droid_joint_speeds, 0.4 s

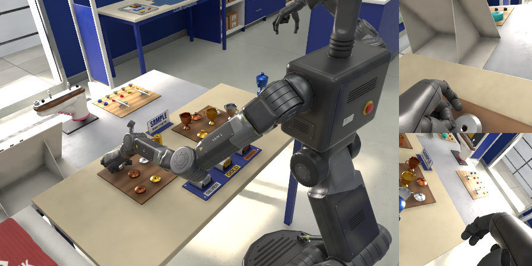R joints 74 57 -38 74 90 -92 -32, 520 -397 376, 1 0 -100, 71 71 0, 69, tips 15 5 124, 23 89 126, 7 88 126, -10 40 66, -21 39 60. L joints 32 42 -26 57 23 -46 74, 583 527 17, 33 -19 -93, -50 -86 0, 34, tips 15 -13 110, 15 -81 111, 6 -44 74, -10 -40 66, -21 -39 60. Torso joints 386. Base. Camera -517 865 926, 67 -47 -58, -60 -80 -6

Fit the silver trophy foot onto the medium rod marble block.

[0.00, 0.00, 0.00, 0.00, 0.00, 0.00, 0.00, 0.28, 0.000, 0.000, 0.000, 0.000, 0.000, 0.000, 0.000, 0.000, 0.000, 0.000, 0.000, 0.000, 0.000, 0.000, 0.000, 0.00, -0.04, 0.00, -0.08, -0.02, 0.07, -0.01, 0.64, 0.000, 0.000, 0.000, 0.000, 0.000, 0.000, 0.000, 0.000, 0.000, 0.000, 0.000, 0.000, 0.000, 0.000, 0.000, 0.000, 0.000, 0.000, 0.000]
